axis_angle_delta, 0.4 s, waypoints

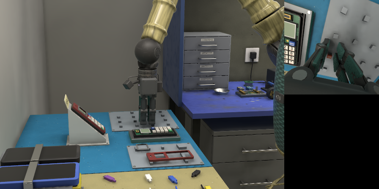R 595 -156 30, 1 0 -100, 3 -100 0, 21. Camera 753 1124 440, -11 -96 -25, -99 11 0

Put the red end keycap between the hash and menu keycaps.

position: 0.0 0.0 0.0; rotation: 0.15 -0.99 0.00 0.5; gripper: 0.9
